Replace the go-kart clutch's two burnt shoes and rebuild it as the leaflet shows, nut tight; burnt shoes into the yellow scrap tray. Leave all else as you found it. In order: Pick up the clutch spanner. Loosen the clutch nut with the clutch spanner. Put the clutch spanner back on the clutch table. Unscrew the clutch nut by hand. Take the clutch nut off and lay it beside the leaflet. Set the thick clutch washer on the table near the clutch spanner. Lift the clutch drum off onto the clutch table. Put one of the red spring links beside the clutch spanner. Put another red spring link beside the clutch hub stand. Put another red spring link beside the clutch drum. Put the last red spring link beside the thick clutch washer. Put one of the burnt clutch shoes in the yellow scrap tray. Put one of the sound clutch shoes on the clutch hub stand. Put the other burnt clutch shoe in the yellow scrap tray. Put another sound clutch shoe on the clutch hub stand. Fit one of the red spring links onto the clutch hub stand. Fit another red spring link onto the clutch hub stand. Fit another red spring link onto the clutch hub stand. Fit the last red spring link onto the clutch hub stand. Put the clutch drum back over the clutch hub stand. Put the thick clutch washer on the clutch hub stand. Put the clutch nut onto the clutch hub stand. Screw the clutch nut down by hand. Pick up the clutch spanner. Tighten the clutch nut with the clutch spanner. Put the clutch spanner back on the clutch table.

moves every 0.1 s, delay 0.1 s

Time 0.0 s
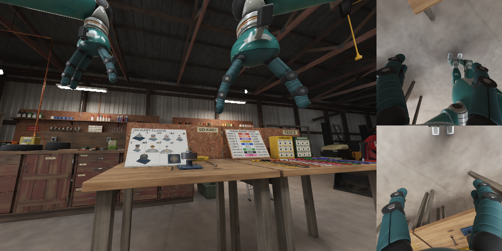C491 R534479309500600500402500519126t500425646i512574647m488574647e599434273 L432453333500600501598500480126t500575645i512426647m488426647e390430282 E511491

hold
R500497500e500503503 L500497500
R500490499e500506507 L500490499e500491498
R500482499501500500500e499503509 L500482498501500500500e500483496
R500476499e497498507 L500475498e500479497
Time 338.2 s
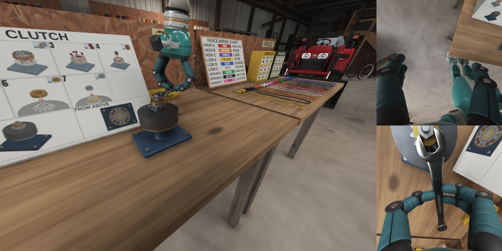C530 R488523346487599508411485542011t500484630i512512631m488513631e564437332 L379445223500600501570500571126t500575645i512426647m488426647e404422161 E454530

R500499499
hold
hold
hold
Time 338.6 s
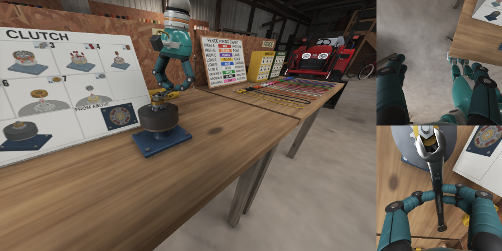C530 R488523346487599508411485542011t500484630i512512631m488513631e565437332 L379445223500600501570500571126t500575645i512426647m488426647e404422161 E454530

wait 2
R500499503
R501497506
R501491505
R500486500i500489493
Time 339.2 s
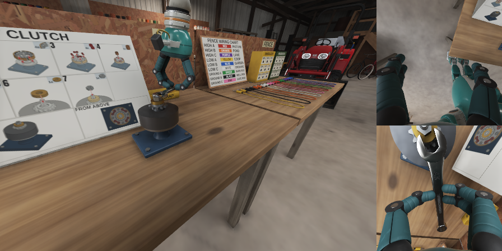C530 R489521348487599507411485542011t500484630i512512632m488513631e565437332 L379445223500600501570499571126t500575645i512426647m488426647e405422161 E454530

R499484494
R499485491
R499486490
R499488491
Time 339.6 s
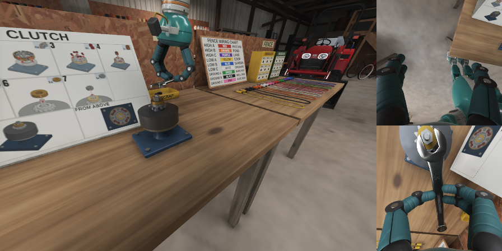C530 R488515345487599508411485542011t500484630i512512631m488513631e567434331 L379445223500600501570499571126t500575645i512426647m488426647e405422161 E454530

R499492495
hold
hold
R502502500499503499500
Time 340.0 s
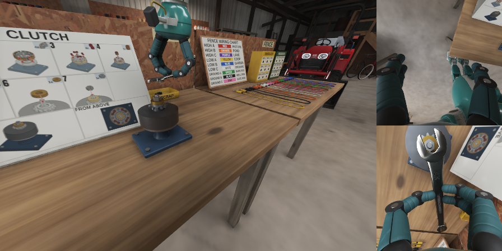C530 R488513343487599508411485542011t500484630i512512631m488513631e567434331 L379445223500600501570499571126t500575645i512426647m488426647e404422161 E454530

R505504499499507499500
R509507500500511500500
R512509501500514500500
R512510501500515499500e505499499
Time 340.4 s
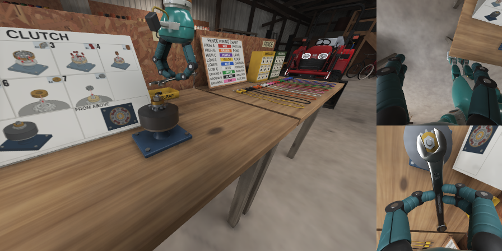C530 R491516343489599509418486556011t500484630i512512631m488513631e569435331 L379445223500600501570499571126t500575645i512426647m488426647e404422161 E454530

R511510501500514499500e503499499
R508508500500511500500e503502500
R506508500500508500500e503501500
R504510500
